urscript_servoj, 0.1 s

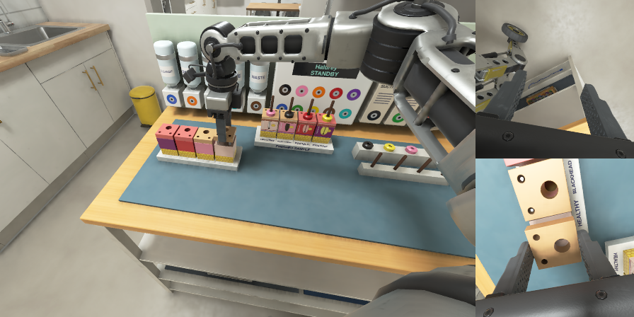R joints 100 27 -104 76 -79 83 -12, 529 -141 127, 0 0 -100, 86 -51 0, 51. L joints 90 112 -57 130 113 -115 -48, 200 420 255, 0 0 -100, 95 33 0, 64. Torso joints 420. Base. Head -20 45. Camera 117 -28 445, 67 -24 -71, -34 -94 0
servoj([1.7470, 0.4682, -1.8177, 1.3259, -1.3740, 1.4485, -0.2137]) # right
rq_move(136) # right
servoj([1.5683, 1.9470, -0.9870, 2.2632, 1.9725, -2.0051, -0.8314]) # left
rq_move(106) # left
set_torso([0.420])
set_base([0.000, 0.000, 0.0000])
set_head([-0.3493, 0.7838])

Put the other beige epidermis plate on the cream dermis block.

servoj([1.7422, 0.4645, -1.8191, 1.3227, -1.3765, 1.4443, -0.2129]) # right
rq_move(154) # right
set_head([-0.3471, 0.7838])
